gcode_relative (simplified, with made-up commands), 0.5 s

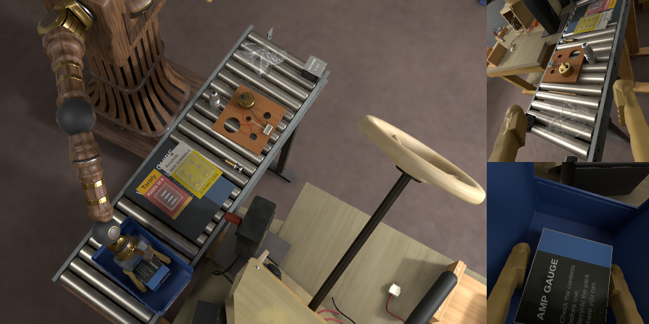R 557 -685 843, 63 -12 -76, -19 -98 0, 85. L 372 109 1010, 49 -72 -49, -87 -37 -31, 100. Camera 829 -804 2469, -12 31 -95, 89 45 4

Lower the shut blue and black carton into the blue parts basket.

T1 G91 G1 X-3.8 Y0.2 Z27.8 A0.5 B0.4 C0.1 S87.2
